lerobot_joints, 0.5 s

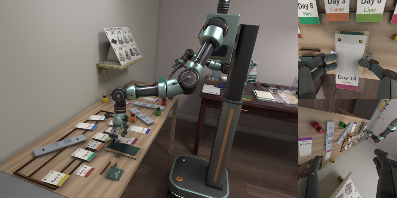R joints -30 13 139 61 -72 -90, 330 -74 252, 36 79 -50, -35 61 72, 126, tips 0 -75 146, 12 74 147, -12 74 147. L joints 12 43 63 34 -82 71, 423 599 56, -6 12 -99, -5 -99 -12, 47, tips 0 34 132, 12 -31 130, -12 -31 131. Torso joints 833. Base. Camera 57 1314 615, 28 -88 -39, -94 -32 5
{"right_j1.pos": -29.8, "right_j2.pos": 12.9, "right_j3.pos": 139.1, "right_j4.pos": 60.7, "right_j5.pos": -71.9, "right_j6.pos": -89.7, "right_grip.pos": 100, "right_thumb_x.pos": 0.0, "right_thumb_y.pos": -74.9, "right_thumb_z.pos": 145.6, "right_index_x.pos": 11.5, "right_index_y.pos": 73.7, "right_index_z.pos": 146.7, "right_middle_x.pos": -11.5, "right_middle_y.pos": 73.7, "right_middle_z.pos": 146.7, "left_j1.pos": 11.6, "left_j2.pos": 42.5, "left_j3.pos": 63.2, "left_j4.pos": 34.1, "left_j5.pos": -82.4, "left_j6.pos": 70.5, "left_grip.pos": 37, "left_thumb_x.pos": 0.0, "left_thumb_y.pos": 33.6, "left_thumb_z.pos": 131.6, "left_index_x.pos": 11.5, "left_index_y.pos": -30.7, "left_index_z.pos": 130.3, "left_middle_x.pos": -11.5, "left_middle_y.pos": -30.6, "left_middle_z.pos": 130.6, "t1.pos": 833.3, "forward.pos": 0.0, "left.pos": 0.0, "turn_left.pos": 0.0}

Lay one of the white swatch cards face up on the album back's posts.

{"right_j1.pos": -29.8, "right_j2.pos": 12.9, "right_j3.pos": 139.2, "right_j4.pos": 60.7, "right_j5.pos": -71.9, "right_j6.pos": -89.7, "right_grip.pos": 100, "right_thumb_x.pos": 0.0, "right_thumb_y.pos": -74.9, "right_thumb_z.pos": 145.6, "right_index_x.pos": 11.5, "right_index_y.pos": 73.6, "right_index_z.pos": 146.8, "right_middle_x.pos": -11.5, "right_middle_y.pos": 73.6, "right_middle_z.pos": 146.8, "left_j1.pos": 12.6, "left_j2.pos": 41.8, "left_j3.pos": 61.9, "left_j4.pos": 33.0, "left_j5.pos": -82.8, "left_j6.pos": 69.9, "left_grip.pos": 34, "left_thumb_x.pos": 0.0, "left_thumb_y.pos": 31.4, "left_thumb_z.pos": 130.9, "left_index_x.pos": 11.5, "left_index_y.pos": -29.8, "left_index_z.pos": 130.4, "left_middle_x.pos": -11.5, "left_middle_y.pos": -28.9, "left_middle_z.pos": 130.3, "t1.pos": 833.3, "forward.pos": 0.1, "left.pos": -0.2, "turn_left.pos": 0.0}
